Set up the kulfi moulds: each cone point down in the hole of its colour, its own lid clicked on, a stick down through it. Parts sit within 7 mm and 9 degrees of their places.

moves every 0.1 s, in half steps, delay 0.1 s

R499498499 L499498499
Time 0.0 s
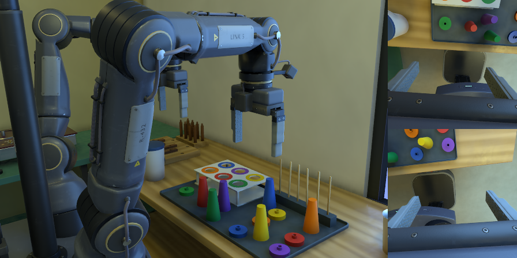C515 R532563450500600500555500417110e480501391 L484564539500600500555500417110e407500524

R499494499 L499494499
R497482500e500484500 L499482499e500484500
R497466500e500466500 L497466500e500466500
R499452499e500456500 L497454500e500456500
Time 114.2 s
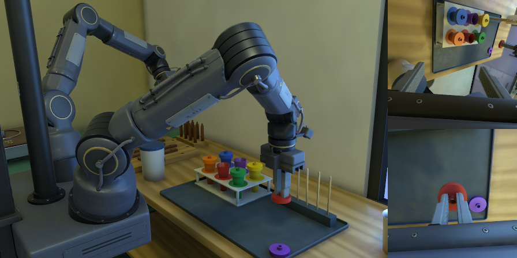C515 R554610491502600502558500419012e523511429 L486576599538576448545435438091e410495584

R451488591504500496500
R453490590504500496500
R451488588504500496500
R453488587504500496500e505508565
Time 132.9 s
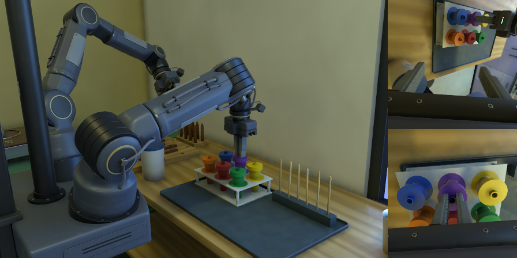C515 R537610565500600500559500419012e523533489 L486576599538576448545435438091e410495584

R499510499
R499508499500500500518
R499504499
hold
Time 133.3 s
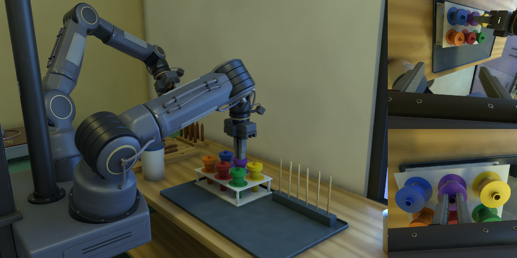C515 R537612565500600500559500419012e523534490 L486576599538576448545435438091e410495584

hold
hold
hold
R500498497
R500486497
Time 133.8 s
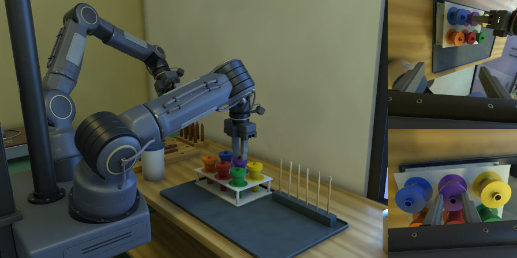C515 R537612565500600500559500419030e523534490 L486576599538576448545435438091e410495584

R502470491500502500497
R517452475501500499497
R535446456
R550456437503500497500
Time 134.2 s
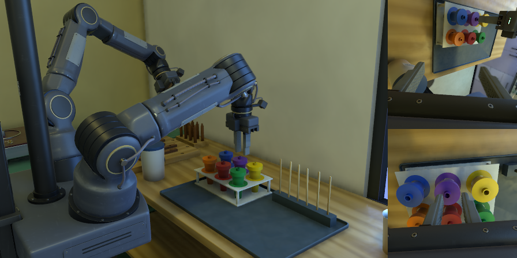C515 R540605562501600501559500419030e523530488 L486576600538576448545435438091e410495584

R559472427e523480434
R565478421503500497495e523486431
R562480424503500497492e517486434
R561480425501500496500e513488439
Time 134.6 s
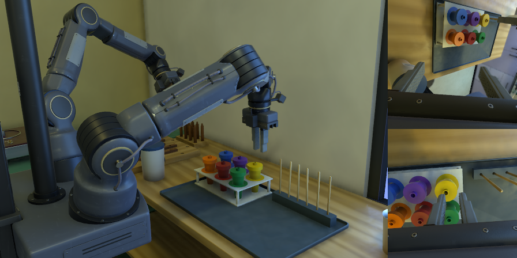C515 R553599546503600503559500419019e527524473 L486576599538576448545435438091e410495584

R555482431501500496500
R542488446503500497500
R526494466
R511498485
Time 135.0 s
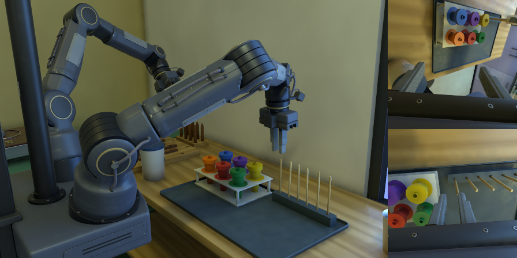C515 R563596533505600504559500419019e529521461 L486576599538576448545435438091e410495584

hold
hold
hold
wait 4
R497510497
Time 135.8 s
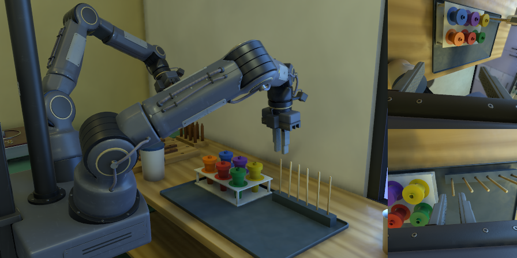C515 R564596532506600504559500419019e529521460 L486576599538576448545435438091e410495584

R497522497
R497538497
R496546499
R496540502
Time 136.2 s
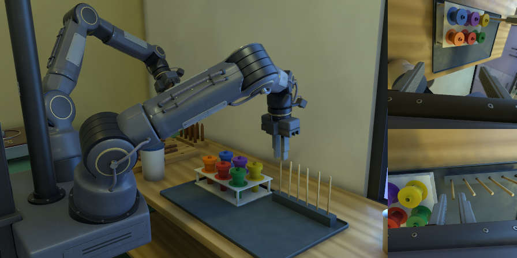C515 R564602532505600504559500419019e530523460 L486576599538576448545435438091e410495584

R497528500
R499514499
hold
hold
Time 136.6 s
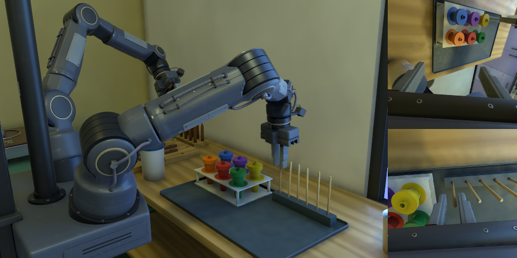C515 R564608533505600504559500419019e531525461 L486576599538576448545435438091e410495584

R499496499500500500481
hold
hold
hold
hold
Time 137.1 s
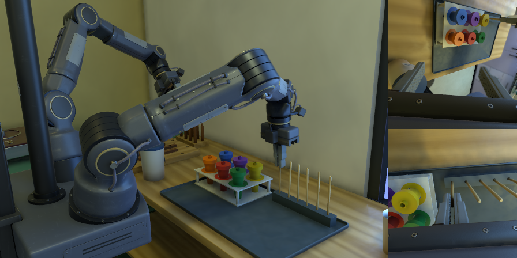C515 R564607533505600504559500419004e531525461 L486576599538576448545435438091e410495584

hold
hold
R499500499
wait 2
R499484499
R499466499e497492494
R497436497e493480493
